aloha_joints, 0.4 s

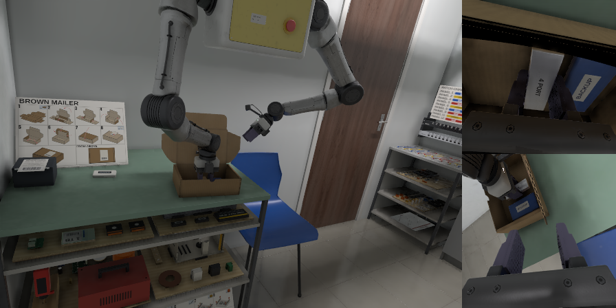R joints -3 53 -59 119 55 -34 -26, 194 -141 1021, 2 69 -72, 93 -28 -24, 46. L joints -19 13 -47 91 -5 -69 46, 124 73 848, 0 0 -100, -7 -100 0, 31. Torso joints 669. Base. Camera -872 464 1332, 85 -42 -31, -40 -91 13
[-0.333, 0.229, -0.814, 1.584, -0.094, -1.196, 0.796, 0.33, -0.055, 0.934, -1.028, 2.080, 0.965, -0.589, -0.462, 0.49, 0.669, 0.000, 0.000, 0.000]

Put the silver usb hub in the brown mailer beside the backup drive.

[-0.318, 0.226, -0.829, 1.532, -0.100, -1.155, 0.816, 0.49, -0.055, 0.933, -1.029, 2.079, 0.966, -0.588, -0.464, 0.50, 0.669, 0.000, 0.000, 0.000]
